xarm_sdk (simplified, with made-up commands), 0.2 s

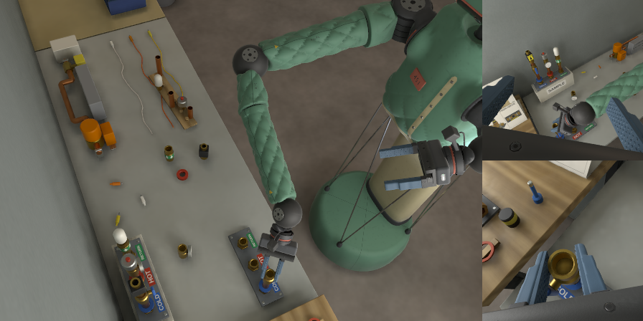R 807 263 175, 47 54 -70, 76 -65 0, 30. L 568 260 660, 83 -42 -38, -55 -75 -37, 110. Base. Camera 1135 555 1523, -27 -44 -86, -90 43 6
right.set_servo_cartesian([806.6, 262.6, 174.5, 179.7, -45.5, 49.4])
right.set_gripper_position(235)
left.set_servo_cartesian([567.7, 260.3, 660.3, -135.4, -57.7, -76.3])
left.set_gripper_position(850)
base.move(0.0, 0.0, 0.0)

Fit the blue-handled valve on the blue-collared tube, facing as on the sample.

right.set_servo_cartesian([806.9, 261.9, 174.8, 179.8, -45.4, 49.3])
right.set_gripper_position(366)
left.set_servo_cartesian([567.2, 259.9, 660.3, -135.3, -57.7, -76.3])
base.move(-0.1, 0.1, 0.0)
